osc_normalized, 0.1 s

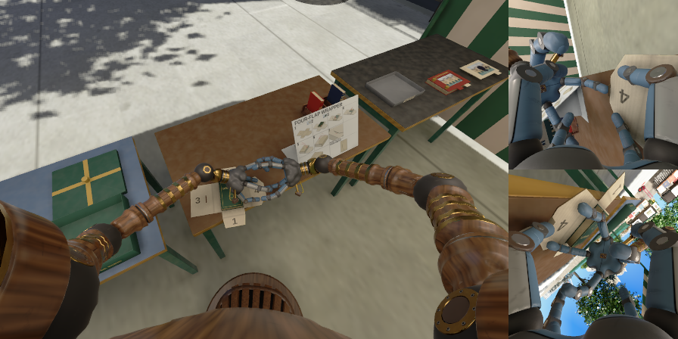R 607 15 110, -16 94 -30, -5 29 95, 181, tips 0 -101 178, 99 0 179, 0 99 179, -100 0 179. L 601 17 61, 15 -86 -50, -77 22 -60, 128, tips 0 73 179, 75 0 179, 0 -75 179, -74 -2 179. Base. Camera 105 6 948, 55 5 -84, 9 -100 0

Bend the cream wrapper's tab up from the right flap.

[0.001, 0.004, -0.007, 0.000, 0.000, 0.000, -0.80, 0.000, 0.008, 0.003, 0.000, 0.000, 0.000, 0.000, 0.000, 0.000, 0.000, 0.000, 0.000, 0.000, 0.000, 0.000, 0.000, 0.000, 0.000, -0.38, 0.000, 0.009, 0.002, 0.000, 0.000, 0.000, 0.000, 0.000, 0.000, -0.004, 0.006, -0.001, 0.000, 0.000, 0.000]
